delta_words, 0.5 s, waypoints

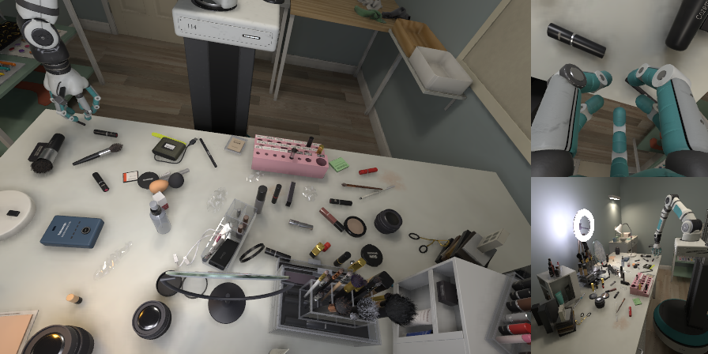R -521 597 643, -4 100 -1, -82 -3 57, 43, tips 0 -28 147, 28 -9 147, 18 24 147, -17 24 147, -28 -9 147. Base. Camera 661, 12 80 59, 99 -14 0

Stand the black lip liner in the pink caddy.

R left 86 down 12 away 51 cw 24 tipright 2 close 13t500504500i495501500m497497500r503495500l505501500 B500500500
